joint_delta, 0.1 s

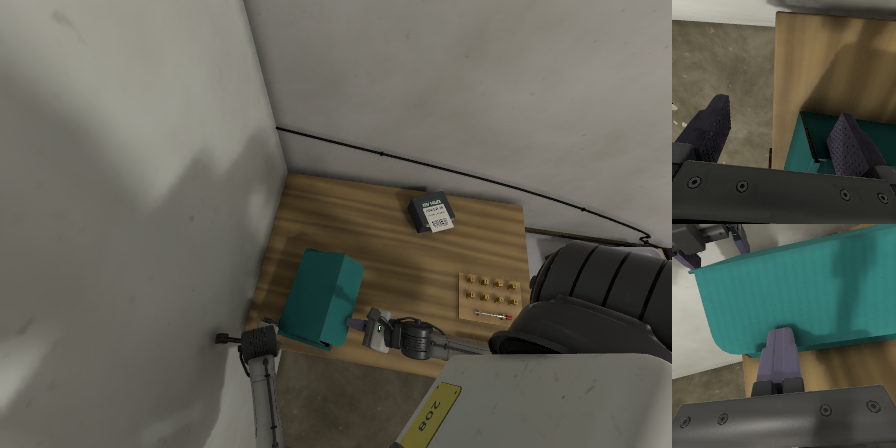R joints -39 13 -19 101 -26 2 24, 217 -135 139, 80 37 -47, 42 -91 0, 0. L joints 3 2 -35 80 -6 -75 61, 373 62 86, 16 6 -98, 42 -91 1, 94. Torso joints 674. Base. Head -49 66. Camera 199 -45 980, 27 -31 -91, -75 -66 0

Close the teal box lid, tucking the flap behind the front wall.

R527490496470500504499501 L500499497496498499499501 B500500500
